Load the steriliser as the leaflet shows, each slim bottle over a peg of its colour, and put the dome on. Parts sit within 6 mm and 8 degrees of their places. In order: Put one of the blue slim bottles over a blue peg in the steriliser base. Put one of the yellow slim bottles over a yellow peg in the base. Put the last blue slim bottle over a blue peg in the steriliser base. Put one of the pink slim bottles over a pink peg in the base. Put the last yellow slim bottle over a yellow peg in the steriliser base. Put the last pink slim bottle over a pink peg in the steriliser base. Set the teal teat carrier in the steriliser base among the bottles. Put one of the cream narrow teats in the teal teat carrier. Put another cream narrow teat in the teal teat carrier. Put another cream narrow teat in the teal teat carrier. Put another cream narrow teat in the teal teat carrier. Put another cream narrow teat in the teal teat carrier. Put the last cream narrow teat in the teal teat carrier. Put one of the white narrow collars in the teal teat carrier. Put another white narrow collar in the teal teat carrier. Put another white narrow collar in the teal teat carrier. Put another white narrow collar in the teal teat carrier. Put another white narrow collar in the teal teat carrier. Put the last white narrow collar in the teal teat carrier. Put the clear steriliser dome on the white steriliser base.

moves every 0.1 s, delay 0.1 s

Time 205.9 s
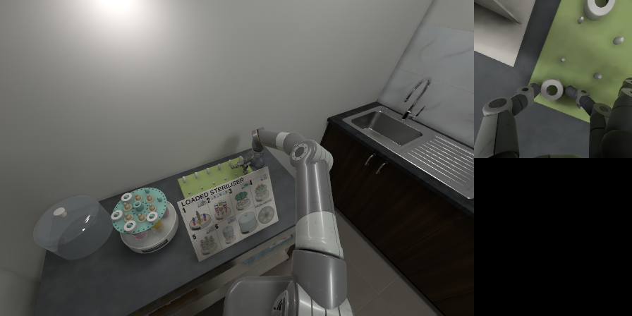C544 R522716430488599488426499567046t500464676i530625657m500534678r470625657e558604354

Rm500495500r500501499
Rt500505500m500496501
Rt500501499i500503497m500498499r500501500
Rt500504499i500501499m500493498r500495505
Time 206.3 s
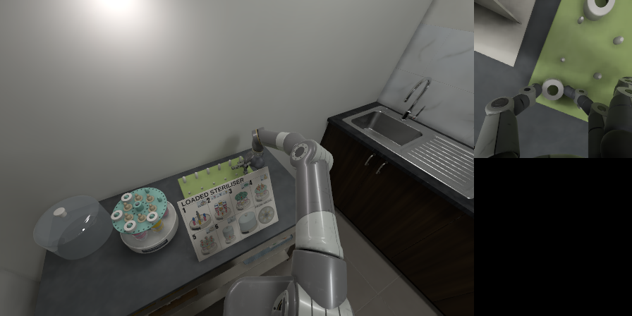C544 R522716430488599488426499567040t500467676i530620661m500530678r470624657e558604354

R500496500i500497502r500493506
R500488500t500505499i500495504m500492498r500491508
R500475500i500495503r500492506e504486496
R500462499t500505499i500498501r500492506e504479495
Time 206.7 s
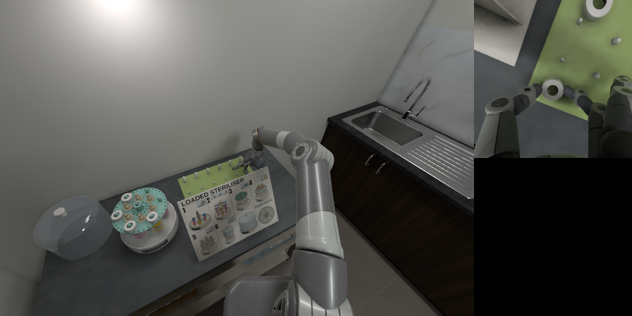C544 R522713430488599488426499567039t500467676i530614666m500529678r470619662e558602354

R500453500r500493505e502473493
R500449500i500502498r500493504
R501447500
R500447499r500496503
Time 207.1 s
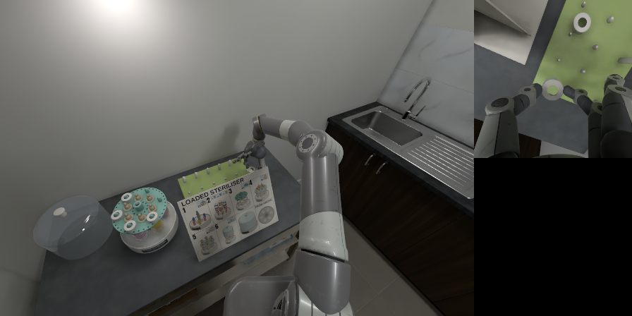C544 R522693430488599489426499567039t500467676i530606671m500529678r470610669e559590350

R499447499r500494503
R498448499
R489454497499501500500r500499500
R474465493499503500500i500506496r500498501e489486495
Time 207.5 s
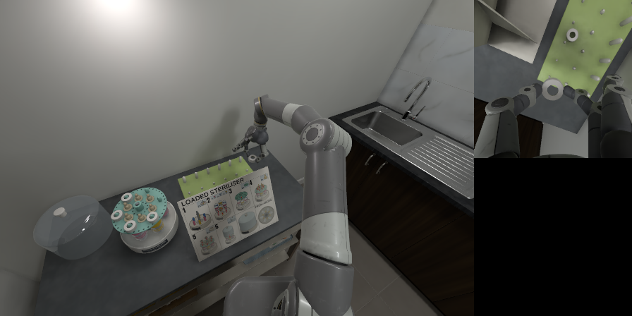C544 R522670430488599489426499567039t500467676i530605672m500529678r470602673e558578346

R461479489499504500500
R453492486499505500500
R451500484500505500500
R450502482500505500500
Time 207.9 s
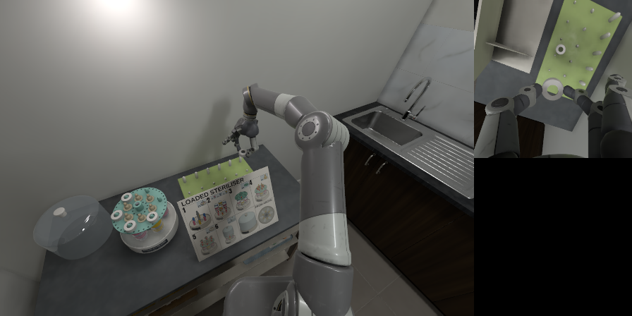C544 R506659425488599488430500572039t500467676i530608670m500529678r470601673e552572344

R451502480500505500500
R452502479500505500500e485495498
R452502478500506501500
R453502477500506501500
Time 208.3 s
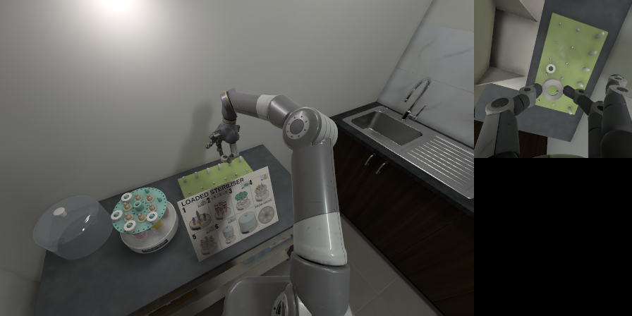C544 R484660417487599489436500577039t500467676i530608670m500529678r470601674e544569343

R454502475500505500500
R454502473500505500500
R455501472500505501500
R457501472500505501500
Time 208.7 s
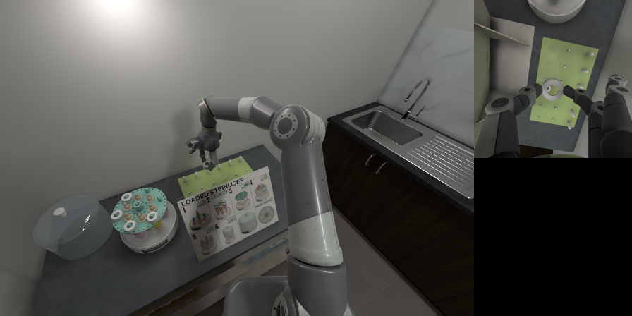C544 R463661406487599491443500582039t500467676i530608670m500529678r470601674e535566341

R457502470500505501500e483496496
R457502469500505501500e483497495
R459502467500505500500e481496493
R460502466500505500500
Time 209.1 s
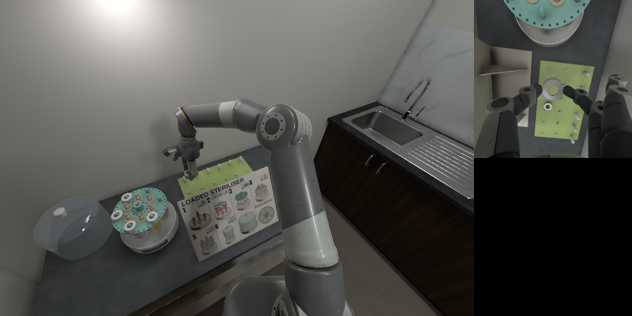C544 R443662393485599492450500587039t500467676i530608670m500529678r470601674e526564338

R461502466500505501500
R463503465500505501500
R468503468500505500500
R474503474500504500500
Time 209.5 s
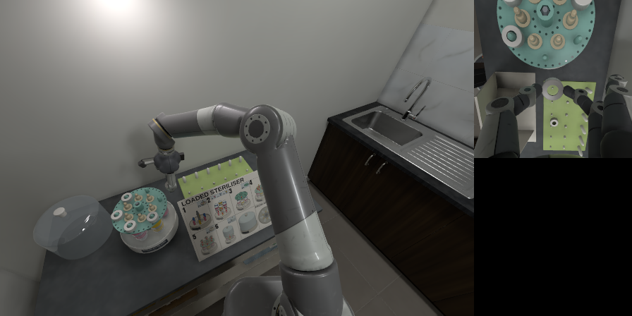C544 R426663377484599493457500590039t500467676i530608670m500529678r470601674e516562335

R482503482
R490503490500501501500
R496502494
R498501497
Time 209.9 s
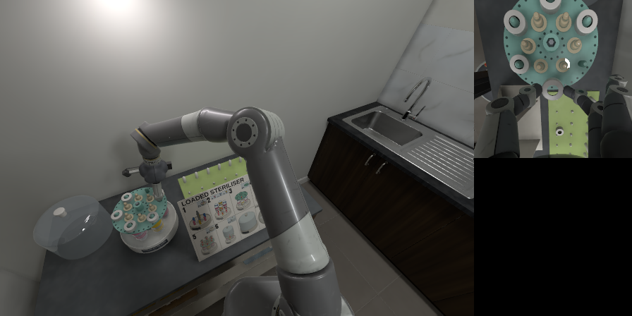C544 R417665369484599494461500592039t500467676i530608670m500529678r470601674e511561332

hold
hold
hold
R500508500
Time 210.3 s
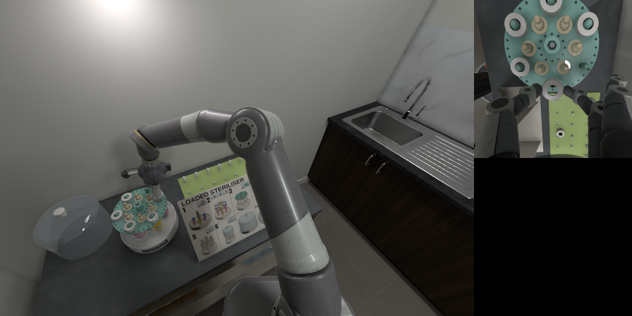C544 R416665368484598494461499592039t500467676i530608670m500529678r470601674e510561332

R499517499
R499519499
R500515500
R501509500
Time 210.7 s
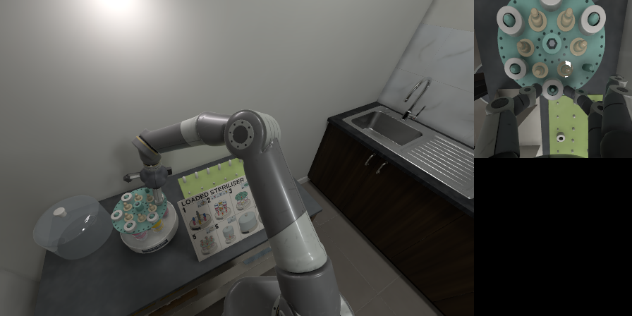C544 R416672368484598494461500592039t500467676i530608670m500529678r470601674e509564334

R501505500
R500503500
hold
R500500500
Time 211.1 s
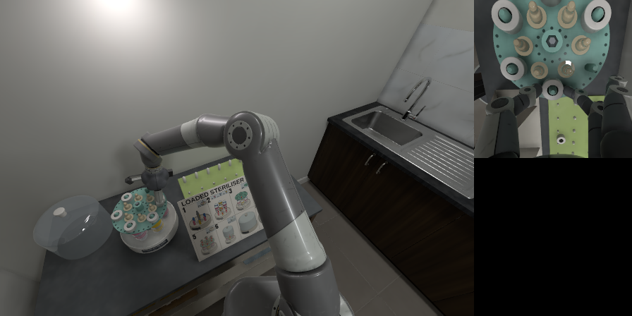C544 R416674368484598494461499592039t500467676i530608670m500529678r470601674e509565334

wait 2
Rt500502499i500501499m500496499
Rt500501500i500501500m500499500
Rt500498500i500501500m500502500
Rt500497500m500503500
Rt500496500m500504500
Rt500495500i500504497m500505500r500507496
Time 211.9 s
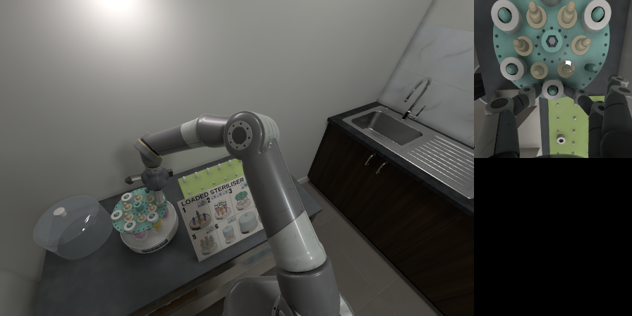C544 R416674368484598494461499592042t500466676i530609670m500531678r470601674e509565334

Ri500508494r500515491
Rt500498500i500506495r500516490
Ri500512490r500515489
Ri500511491r500510492
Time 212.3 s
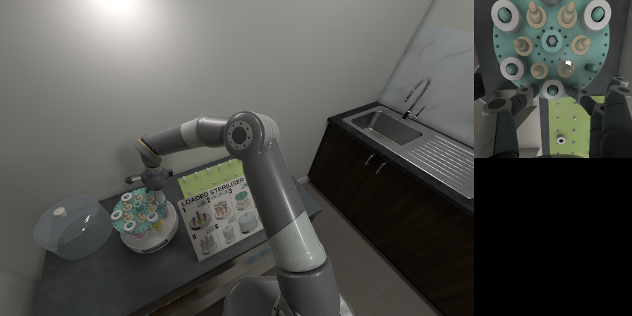C544 R416674368484598494461499592051t500462676i530611668m500536678r470613666e509565334

R501496500i500510492r500507494e503500501
R502490500r500504496e504497500
R507482504500499499500i500504497r500503498e507492497
R515475510501498499500i500505496e511489496
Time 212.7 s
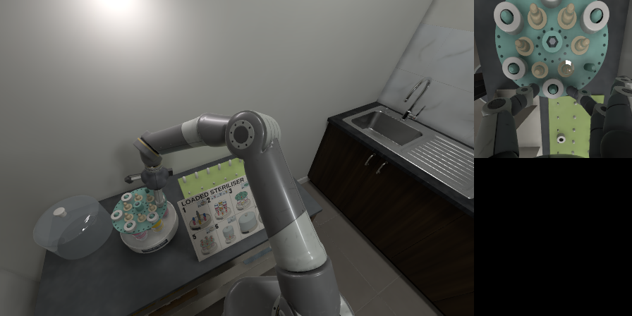C544 R416672368484598494461500592051t500462676i530616664m500536678r470623659e510564334

R525473517501496498500i500505496
R534476523501494497500i500505496
R539482527501493497500i500504496
R542491528501492497500
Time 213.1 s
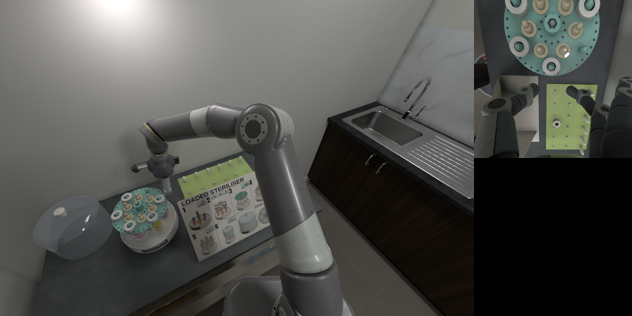C544 R427661375487599495456499590051t500462676i530621660m500536678r470625657e516559333

R543498529501492497500i500504496
R543502529501492497500
R542503529501492497500
R542504528502492497500e519504506
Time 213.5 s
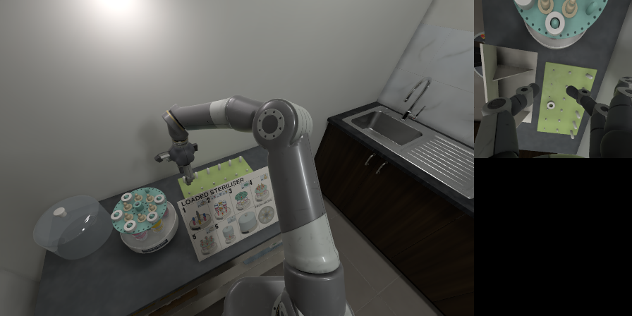C544 R446659388491599495445499583051t500462676i530621660m500536678r470625657e525558334

R543504528502492497500
R543504528502493497500i500505496
R542504528502493497500
R541507528502492497500i500503497
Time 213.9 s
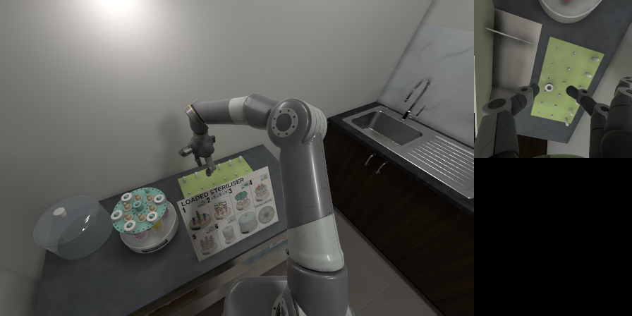C544 R465661400496600497435500576051t500462676i530622659m500536678r470625657e534559336

R536510525502494498500
R527512518502496498500
R518510511502497498500
R509506506501498499500
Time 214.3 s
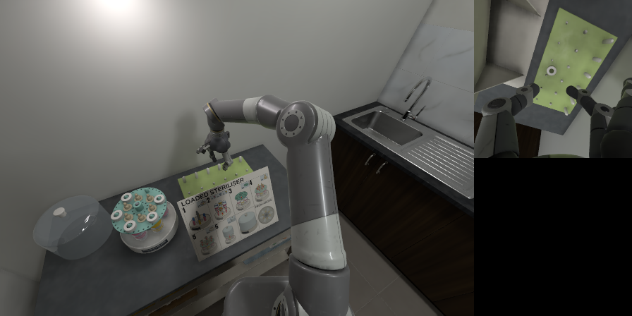C544 R481665411499600499428500569051t500462676i530625657m500536678r470625657e539562338

R504504503
R503502502
hold
R500500500
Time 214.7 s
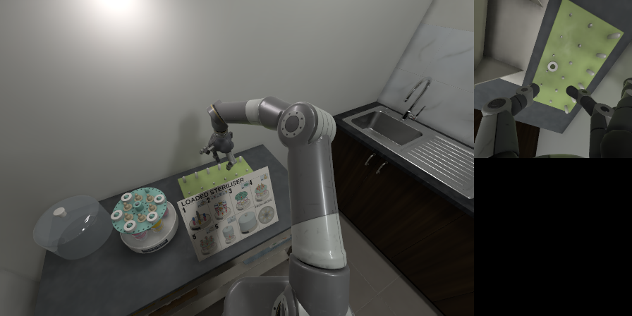C544 R484667413500600500427500568051t500462676i530625657m500536678r470625657e540563339

hold
hold
hold
R500511500500499500500t500498500m500502500
R500524500e503511508
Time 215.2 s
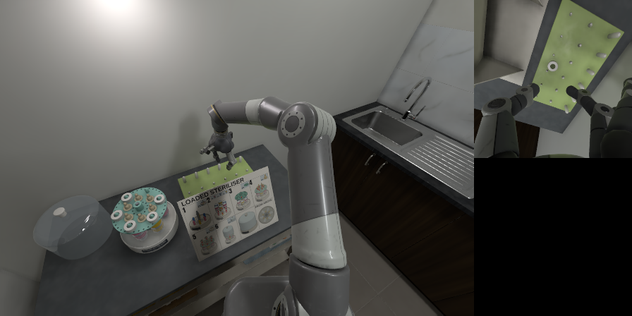C544 R484667413500600500426500568051t500462676i530625656m500536678r470625657e540563339

R500539500e503518512
R500548500e500522514
R499552500e498525514
R500553500e497526514
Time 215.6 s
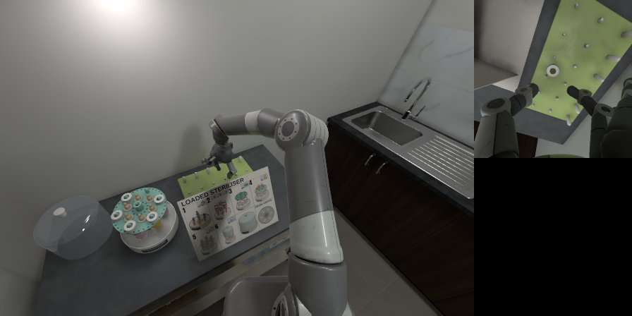C544 R484686413500600500426500567055t500460676i530625656m500538678r470625657e540571344

R500552500e497527513
R500549500e497528512
R500539500
R500527500
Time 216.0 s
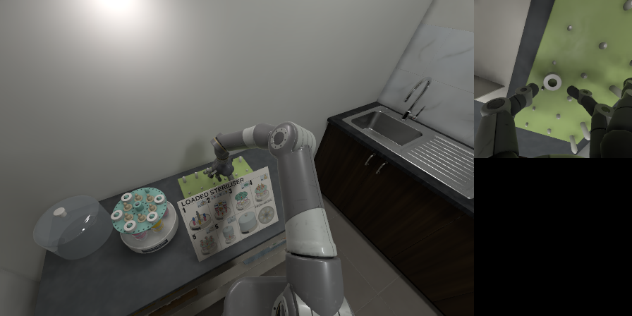C544 R484709413500600499426501567055t500460676i530625656m500538678r470625657e538584350

R500516500
R500509499
R500504500
R500502500
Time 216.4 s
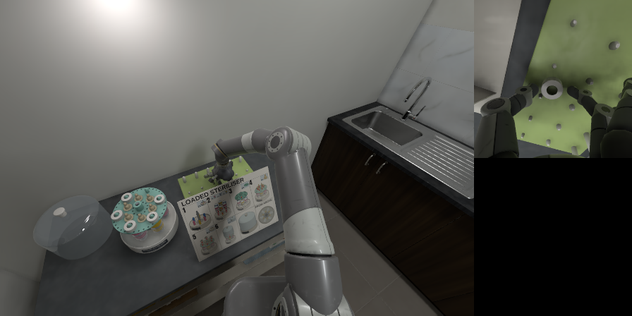C544 R484715413500600500426500567055t500460676i530625656m500538678r470625657e537589352

hold
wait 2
Rt500508500m500492500
Rt500512500m500488500
Rt500504500m500497500
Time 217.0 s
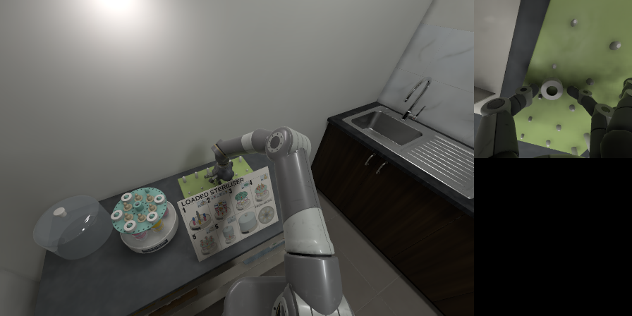C544 R484716413500600500426500567053t500461676i530625656m500537678r470625657e537589353

Rt500504499i500497503m500495499r500497502
Rt500504499i500493506m500493498r500493506
Rt500506499i500493506m500491498r500493506
R500496500i500492506m500493499r500492506
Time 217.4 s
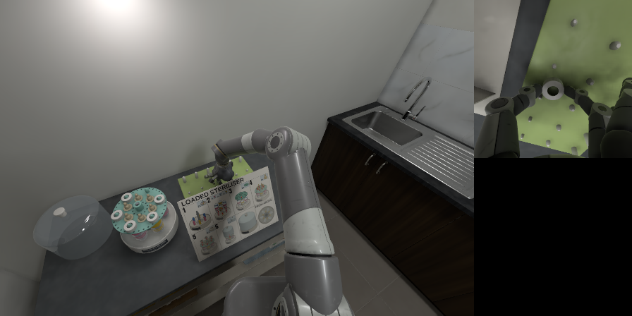C544 R484716413500600500426500567040t500467676i530623659m500530678r470622659e537589352

R501488500i500492506r500492506
R501475500i500492506r500492506
R500463499i500492505r500492505
R500454500i500492505m500492498r500492505
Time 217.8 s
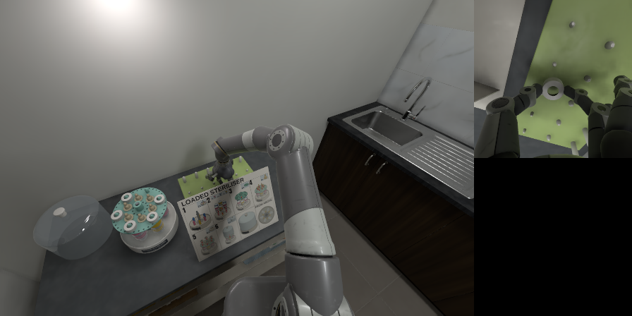C544 R484710413500600500426500567039t500468676i530613666m500530678r470612667e538585351

R500450500500500500500i500493504e506473487
R500448500i500493504r500494503e506474486
R501448500e503475486
R497449498i500496502r500496502e500476486
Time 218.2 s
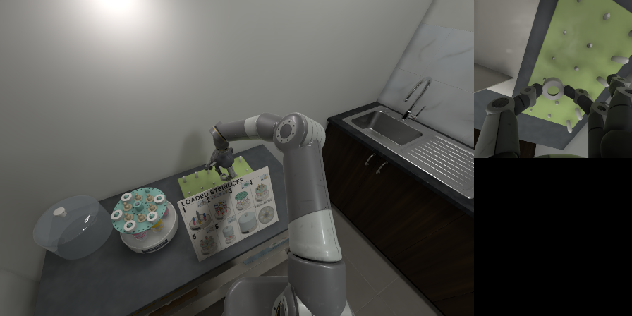C544 R484688413500600501426499567039t500468676i530604672m500530678r470604672e540573345

R492451497499499500500e497479487
R480462492499497500500e490486490
R464480486500495499500e481494495
R453493482500493499500
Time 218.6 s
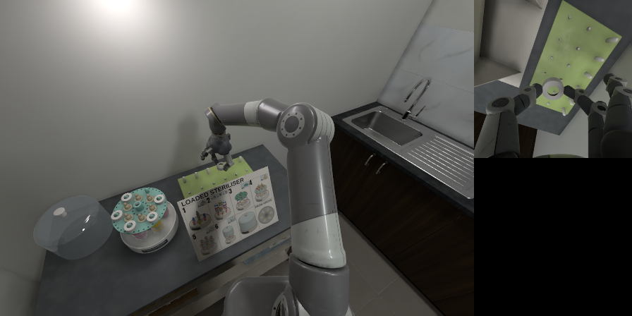C544 R479667411499600501424499566039t500468676i530601673m500530678r470601673e538564339

R451498481500493500500
R452499481500493500500
R452498481500493500500
R451498480500493500500
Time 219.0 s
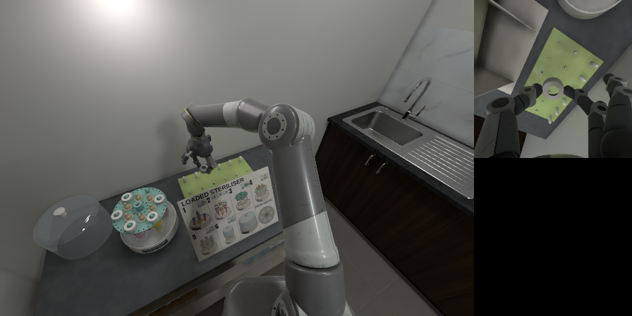C544 R458665403500600501418500557039t500468676i530601673m500530678r470601673e527564339

R452499480500493500500e472510500
R452499481500493501500e471512500
R452498481500493501500e469512498
R452498481500493500500e467513496
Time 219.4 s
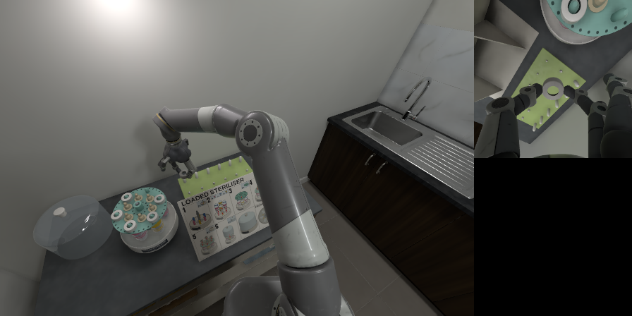C544 R436664394500600500412500548039t500468676i530601673m500530678r470601673e513568338

R451498481500493500500e465514493
R452499481500493500500e464516492
R453499481501493501500e464517492
R459500483501494501500
